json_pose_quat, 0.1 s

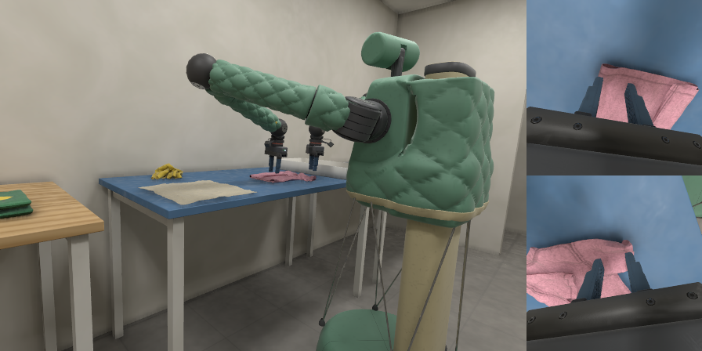R 511 -130 868, 5 0 -100, -91 40 -5, 32. L 573 102 862, 7 0 -100, 100 0 7, 33. Base. Camera -431 1152 1040, 71 -69 -14, -69 -72 4
{"right": {"position": [0.511, -0.130, 0.868], "rotation": [0.023, -0.546, 0.837, -0.013], "gripper": 0.032}, "left": {"position": [0.573, 0.102, 0.862], "rotation": [0.026, 0.705, 0.708, 0.023], "gripper": 0.033}, "base": [0.000, 0.000, 0.000]}

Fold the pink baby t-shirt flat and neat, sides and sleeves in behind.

{"right": {"position": [0.504, -0.129, 0.863], "rotation": [0.011, -0.604, 0.797, -0.008]}, "left": {"position": [0.568, 0.102, 0.859], "rotation": [0.016, 0.706, 0.708, 0.013]}}
